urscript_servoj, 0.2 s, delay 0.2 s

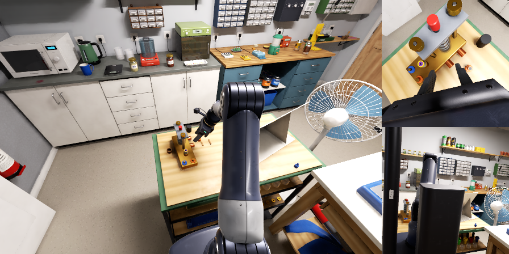R joints 17 52 73 34 57 79, 610 -54 120, 19 43 -88, 91 -42 -1, 50. Torso joints 578. Base. Camera 22 132 759, 71 -19 -68, -25 -97 0
servoj([0.2884, 0.9031, 1.2662, 0.5939, 0.9903, 1.3783])
rq_move(138)
set_torso([0.578])
set_base([0.000, 0.000, 0.0000])

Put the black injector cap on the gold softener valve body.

servoj([0.2323, 1.0369, 1.0440, 0.5598, 0.9037, 1.7341])
set_base([0.000, 0.000, -0.0001])
